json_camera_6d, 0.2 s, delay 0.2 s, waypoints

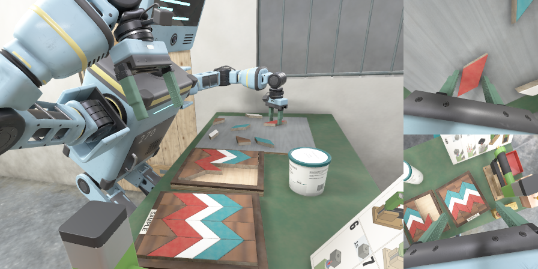R -79 -54 465, 33 93 14, -44 28 -85, 110. L 379 -71 1239, 7 93 36, -42 -30 85, 52. Base. Camera 444, -7 -93 -36
{"right": {"position": [-0.079, -0.054, 0.465], "rotation": [0.837, -0.222, -0.500, -0.436, 0.281, -0.855], "gripper": 0.110}, "left": {"position": [0.379, -0.071, 1.239], "rotation": [-0.904, 0.211, -0.371, -0.421, -0.303, 0.855], "gripper": 0.052}, "base": [0.000, 0.000, 0.000]}

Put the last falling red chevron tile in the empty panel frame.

{"right": {"position": [-0.078, -0.054, 0.466], "rotation": [0.841, -0.208, -0.500, -0.435, 0.288, -0.853], "gripper": 0.110}, "left": {"position": [0.378, -0.072, 1.239], "rotation": [-0.905, 0.211, -0.371, -0.421, -0.303, 0.855], "gripper": 0.037}, "base": [0.000, 0.000, 0.000]}
